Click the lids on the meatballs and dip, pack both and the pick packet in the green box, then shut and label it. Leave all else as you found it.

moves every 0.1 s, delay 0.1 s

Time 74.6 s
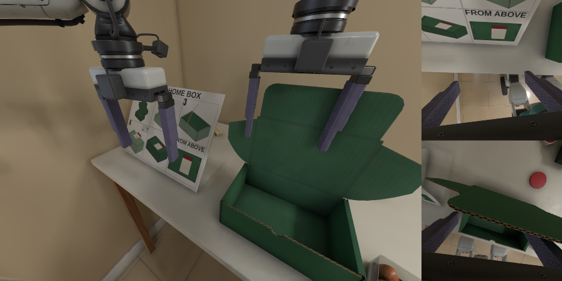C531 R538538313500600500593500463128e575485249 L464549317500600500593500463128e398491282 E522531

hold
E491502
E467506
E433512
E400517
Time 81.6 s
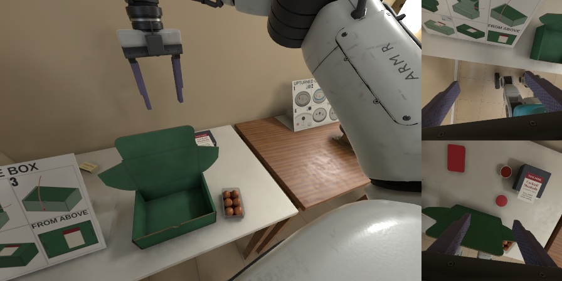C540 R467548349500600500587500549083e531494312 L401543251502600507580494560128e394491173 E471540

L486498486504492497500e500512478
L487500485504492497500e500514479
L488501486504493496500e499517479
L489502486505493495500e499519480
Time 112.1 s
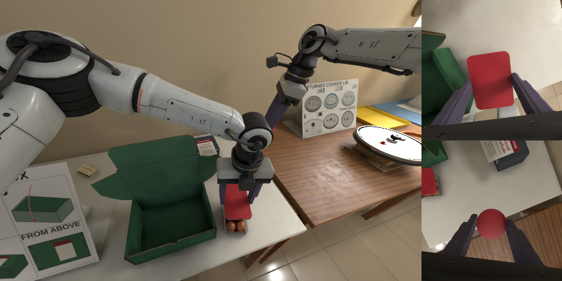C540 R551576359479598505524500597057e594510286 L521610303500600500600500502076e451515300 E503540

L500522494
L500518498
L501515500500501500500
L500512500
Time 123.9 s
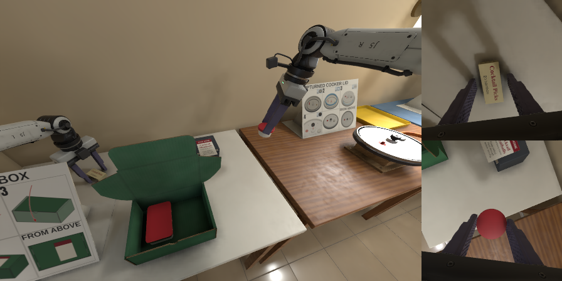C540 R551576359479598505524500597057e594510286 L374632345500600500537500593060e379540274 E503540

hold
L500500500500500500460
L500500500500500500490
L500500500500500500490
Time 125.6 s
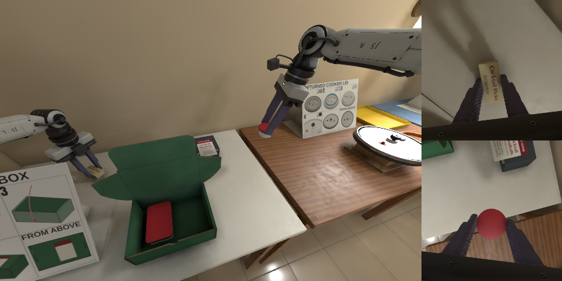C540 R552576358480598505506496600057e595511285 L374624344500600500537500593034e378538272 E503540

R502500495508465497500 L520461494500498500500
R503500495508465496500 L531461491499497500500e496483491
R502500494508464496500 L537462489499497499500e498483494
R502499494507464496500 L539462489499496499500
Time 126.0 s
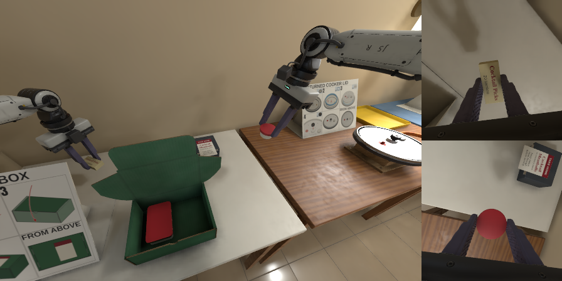C540 R553576356482598508455485588057e598512284 L385607342499600501534500594034e375531268 E503540

R502500495507465495500 L540462489499496499500
R502500495507465495500 L540461490499496499500
R502500495507464495500 L539460491499496500500
R502500495507464495500 L539459492499497500500
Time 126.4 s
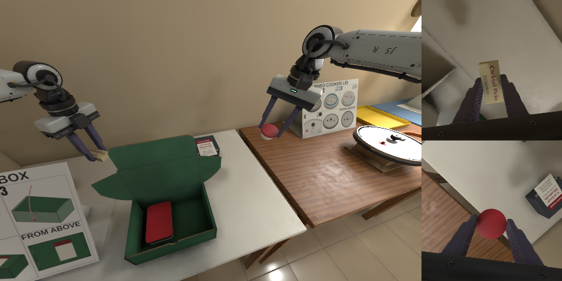C540 R554576353485598509415482550057e601513282 L402590337500600500528500596034e375525266 E503540

R502500494506464495500 L539460491499497499500
R502500494506464495500e505500496 L539461490500496499500e511479506
R502500495506464495500e505499496 L539462488500496500500
R502499495506465495500 L540462487500497500500
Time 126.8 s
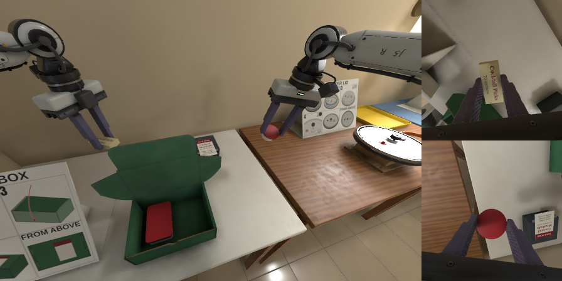C540 R554576351487599511401487496057e604513281 L419572333500600500523500597034e379517269 E503540

R502499494505465494500 L541465486499497499500
R502501494505464494500 L542467484499496499500
R501501495505464494500 L543470482500496500500
R502500495505464494500 L544473480500496500500
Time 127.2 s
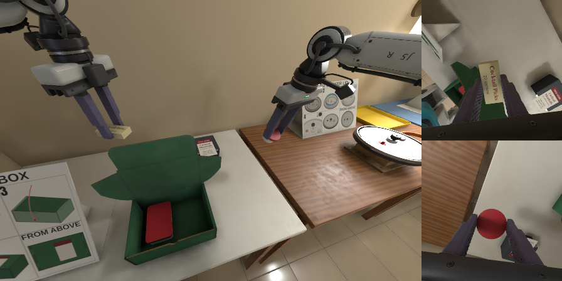C540 R555576348489599513417498445057e607514279 L437557327500600500517500599034e386508273 E503540

R502499494505464494500 L546477478500496499500e521479506
R502499495505464493500 L547483477499496499500e523479506
R502500495504464493500 L548490476499496500500e524481507
R502500495504464493500 L549496477500496499500e525484508
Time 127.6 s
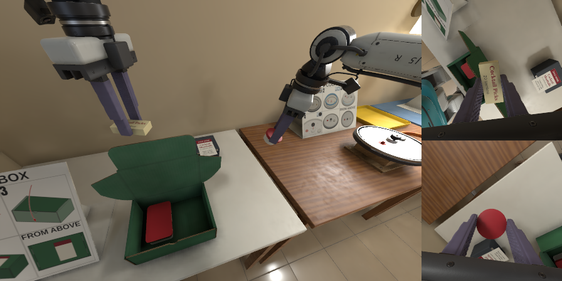C540 R556576346491598515458510410057e609516278 L457548317499600500511500599034e395499276 E503540

R502500494504465493500 L549505478500496499500e526488509
R502500494504465492500 L548513478500496499500e527490510
R502500495503464492500 L546522482500496499500e528494512
R502500495502464492500 L542529487500496499500e528498514
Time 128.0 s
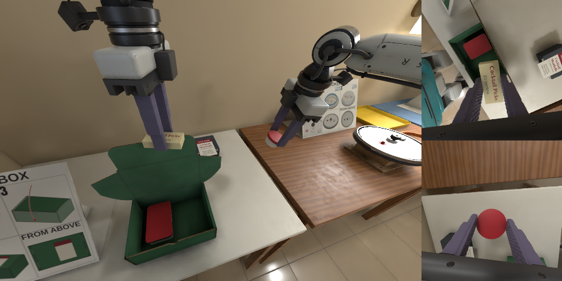C540 R557576344494598517512518402057e611516277 L478552307499600500505500600034e407493280 E503540

R502500495503464492500 L537535491499496499500e527503515
R502500495503464492500 L533536494500497499500
R502500494502465492500 L526529496500498499500
R502500494502465492500e503500497 L518520497500498499500
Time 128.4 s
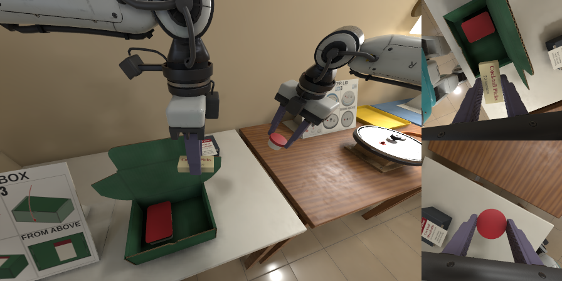C540 R558576342496598519563517424057e612517276 L494566303499600500499500600034e420493286 E503540

R502500494502464491500e503498496 L509510499
R502500495502464491500e503498496 L502503500
R502499495502466492500
R501499495502469492500
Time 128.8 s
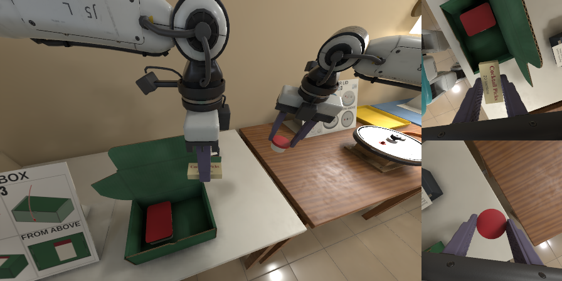C540 R559576339498598520594508468057e614517274 L497570303500600500498500600034e424495288 E503540

R501500496501475493500
R501500497500482495500
R501500499500491498500
R500500500
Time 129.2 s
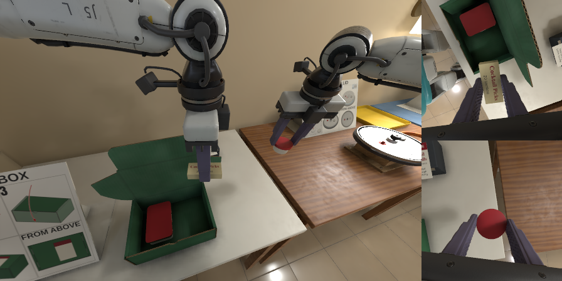C540 R559576338500598521600500501057e615517273 L497570303500600500498500600034e424495288 E503540

hold
R499500500500500500500
hold
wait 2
B496500500
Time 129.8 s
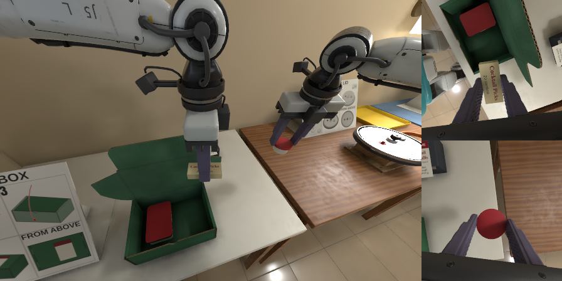C540 R559576338500598522600500502057e615517273 L497570303500600500498500600034e424495288 E503540

B484500500
B468500499
L500499496501500500500 B456500498
B452500498
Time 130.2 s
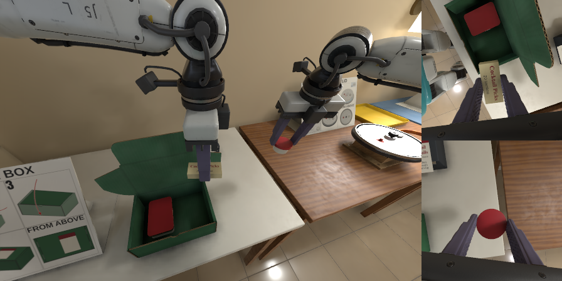C540 R559577337500598521600500502057e615517272 L497570303500600499498501600034e424495287 E503540

B458500499
L500500502 B471500499
B488500500
B498500501
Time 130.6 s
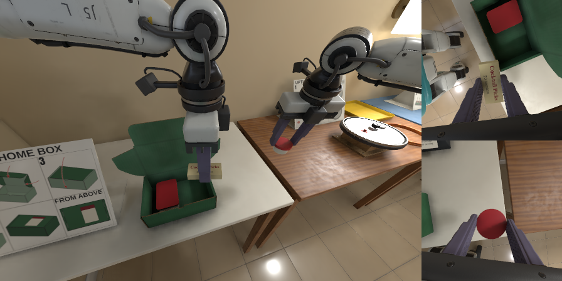C540 R559576338500598522600500502057e615518274 L497570303500600500498500600034e424495289 E503540

B500500504
B498500506
B495500508
R500499499 B493500510
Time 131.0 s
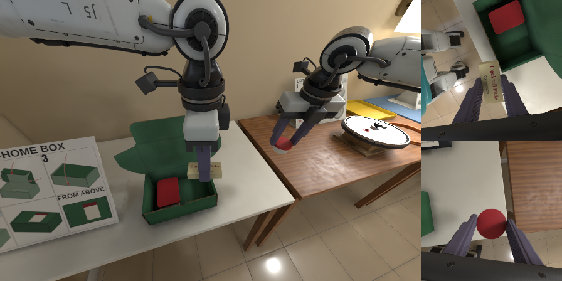C540 R559576338500598521600500502057e615517273 L497570303500600500498500600034e424495288 E503540

B491500513
B490500514
B490500515
B490500515
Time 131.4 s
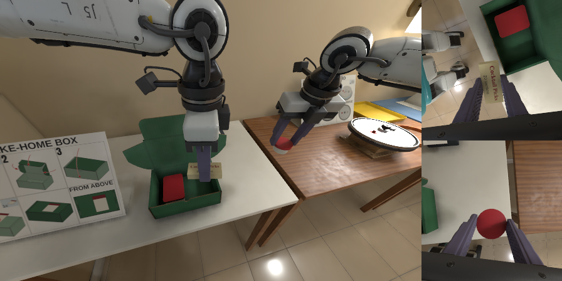C540 R559576338500598521600500502057e615517273 L497570303500600500498500600034e424494288 E503540

B490500515
B490500515
B491500515
B491500514
